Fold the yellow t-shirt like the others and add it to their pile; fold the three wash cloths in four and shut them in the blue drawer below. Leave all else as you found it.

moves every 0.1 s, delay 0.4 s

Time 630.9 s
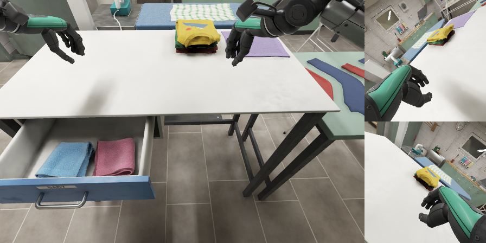C550 R536567366486598514476482595017t515531625i521563625m504563625r487563622l473566609e604546277 L420569373512598514459518411023t515472624i521434625m504434625r487434622l472432609e378540264 E500542

B515434500
B514438499
B513442499
B512447500
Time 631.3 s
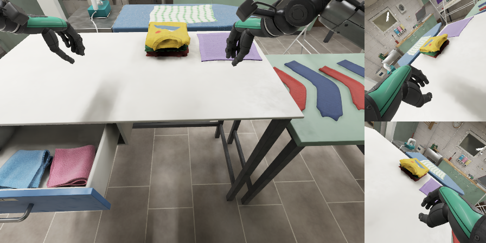C550 R536567366486598514476482595017t515531625i521563625m504563625r487563622l473566609e604546277 L420569373512598514459518411023t515472624i521434625m504434625r487434622l472432609e378540264 E500542

B511452500
B510458499
B508465499
B506471500
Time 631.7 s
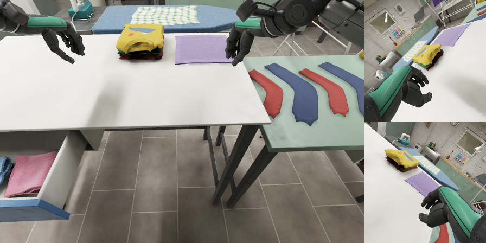C550 R536567366485598514476482595017t515531625i521563625m504563625r487563622l473566609e604546277 L420569373512598514459518411023t515472624i521434625m504434625r487434622l472432609e378540264 E500542

B505478500
B504485500
hold
hold
